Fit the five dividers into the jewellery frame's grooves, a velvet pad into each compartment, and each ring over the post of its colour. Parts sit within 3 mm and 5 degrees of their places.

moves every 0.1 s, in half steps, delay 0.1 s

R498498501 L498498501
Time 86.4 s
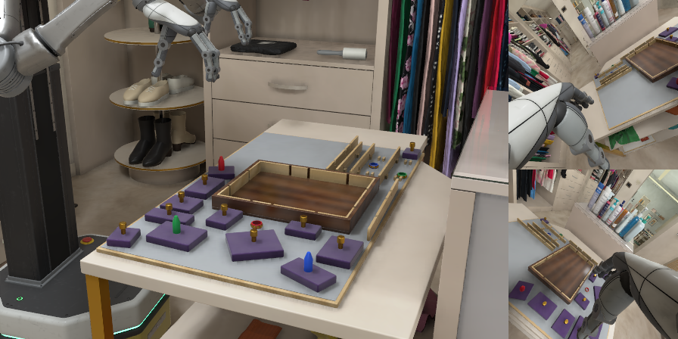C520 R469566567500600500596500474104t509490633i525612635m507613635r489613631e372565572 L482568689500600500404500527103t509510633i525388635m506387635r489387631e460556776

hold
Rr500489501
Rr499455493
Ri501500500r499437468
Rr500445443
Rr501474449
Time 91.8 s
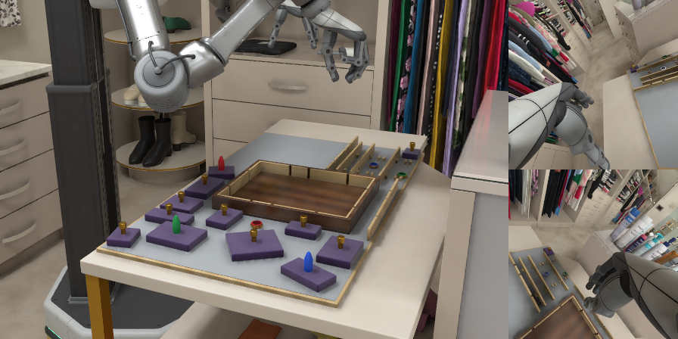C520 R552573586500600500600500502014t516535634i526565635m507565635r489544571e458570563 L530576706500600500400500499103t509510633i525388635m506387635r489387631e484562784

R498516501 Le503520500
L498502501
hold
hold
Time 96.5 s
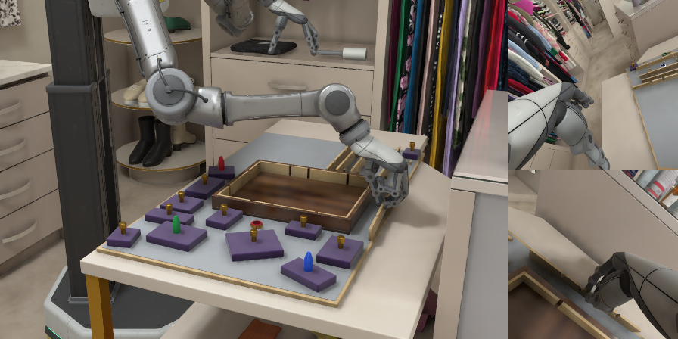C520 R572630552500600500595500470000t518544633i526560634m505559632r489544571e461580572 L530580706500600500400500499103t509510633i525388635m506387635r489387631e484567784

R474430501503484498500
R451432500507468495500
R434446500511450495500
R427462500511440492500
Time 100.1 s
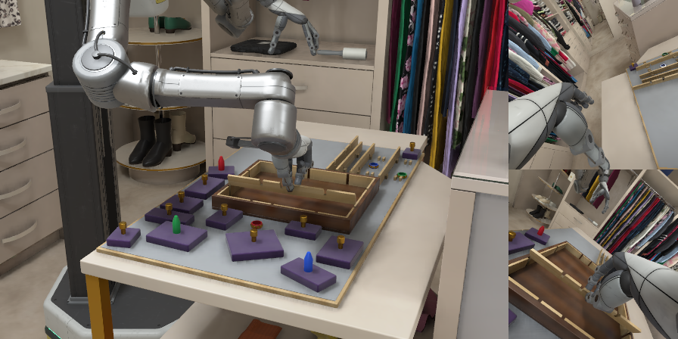C520 R524622554510596525531473591000t518544633i526560634m505559632r489544571e434562544 L530580706500600500400500499103t509510633i525388635m506387635r489387631e484567784

R494500502
R494498502499498498500
R494498502500498500500
R497500502
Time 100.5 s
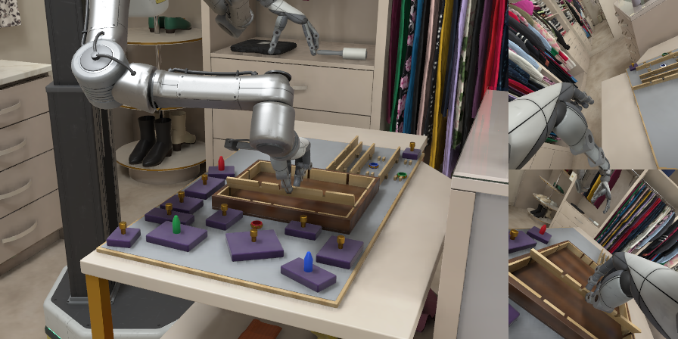C520 R523623554511596525530473591000t518544633i526560634m505559632r489544571e433562544 L530580706500600500400500499103t509510633i525388635m506387635r489387631e484567784

R497502502501500502500
R498502501500500503500
R500500503493502505500
R501498504484504509500
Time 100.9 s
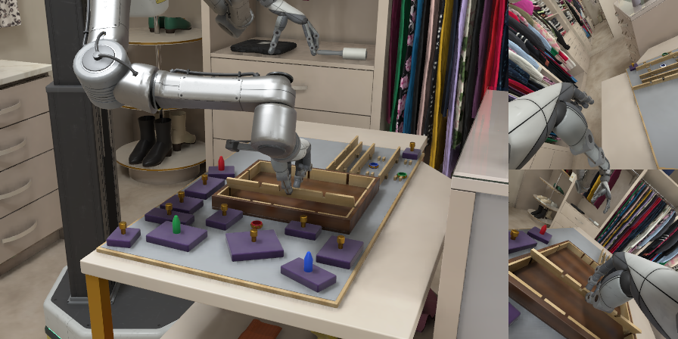C520 R523623554509596525531474591000t518544633i526560634m505558632r489544571e434562544 L530580706500600500400500499103t509510633i525388635m506387635r489387631e484567784

R504498509474502511500
R504498512468500513500
R505500514466500512500
R504502512473500510500
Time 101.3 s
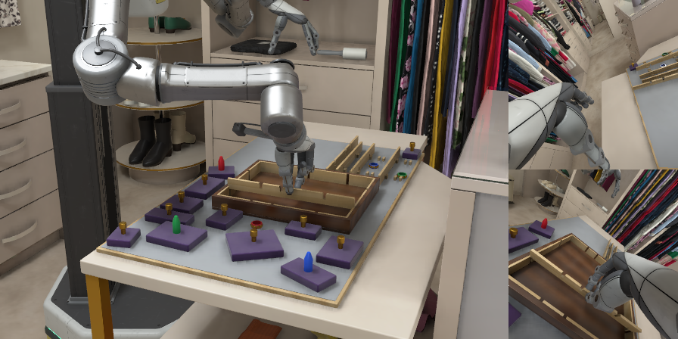C520 R524624555501600506533494594000t518544633i526560634m505558632r489544571e434560542 L530580706500600500400500499103t509510633i525388635m506387635r489387631e484567784

R500506507
R500508503
R498510501
R498508501
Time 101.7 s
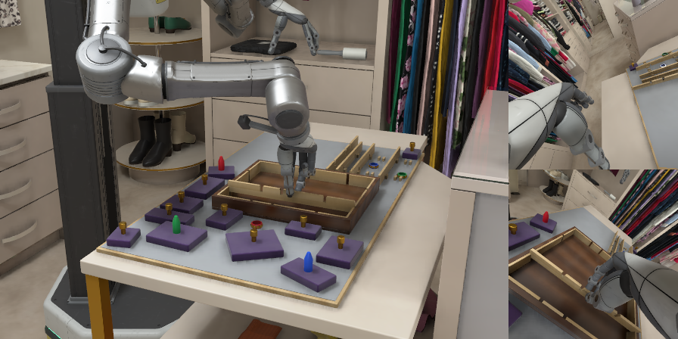C520 R524626555498600497533504594000t518544633i526560633m505558632r489544571e435559542 L530580706500600500400500499103t509510633i525388635m506387635r489387631e484567784

R498510501
R498510501
R498510501
R498508501
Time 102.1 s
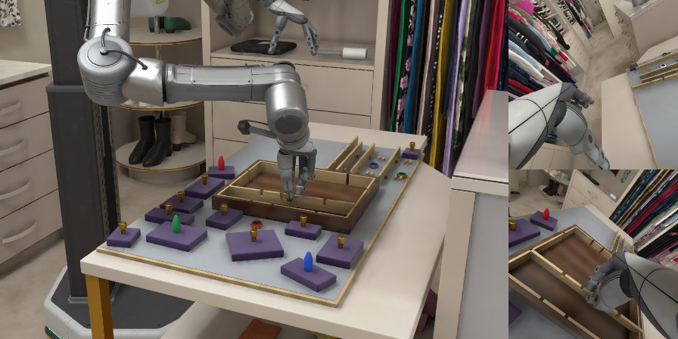C520 R524628555498600497534503594000t518544633i526560633m505558632r489544571e436560543 L530580706500600500400500499103t509510633i525388635m506387635r489387631e484567784

hold
hold
Rt502511495i500501499m500503499
Rt498488499i499507500m499507499
Rt498490499i498507500
